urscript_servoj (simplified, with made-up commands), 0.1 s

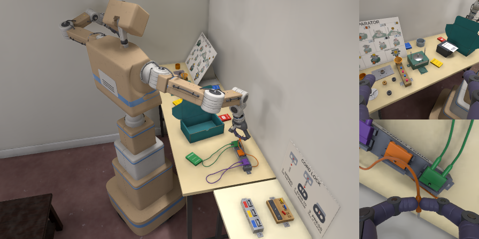R joints 73 79 -90 88 -65 -10 6, 339 -581 81, 15 -11 -98, -2 99 -12, 1, tips 0 -9 128, 0 8 129. L joints 77 116 -64 113 -46 58 159, 285 419 396, 47 -75 -46, -82 -57 8, 126, tips 0 75 146, 0 -74 147. Torso joints 576. Base. Camera -646 -1243 1159, 49 60 -63, 76 -65 -3
right: servoj([1.2748, 1.3756, -1.5760, 1.5273, -1.1289, -0.1787, 0.0967])
right: rq_move(254)
right: set_thumb([0.000, -0.009, 0.128])
right: set_index([0.000, 0.008, 0.129])
left: servoj([1.3442, 2.0286, -1.1225, 1.9672, -0.8057, 1.0100, 2.7774])
left: rq_move(0)
left: set_thumb([0.000, 0.075, 0.146])
left: set_index([0.000, -0.074, 0.147])
set_torso([0.576])
set_base([0.000, 0.000, 0.0000])

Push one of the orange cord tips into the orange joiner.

right: servoj([1.2581, 1.4256, -1.5643, 1.5445, -1.1598, -0.1520, 0.2282])
right: rq_move(255)
right: set_thumb([0.000, 0.007, 0.116])
right: set_index([0.000, -0.019, 0.107])
set_base([0.000, 0.000, 0.0002])
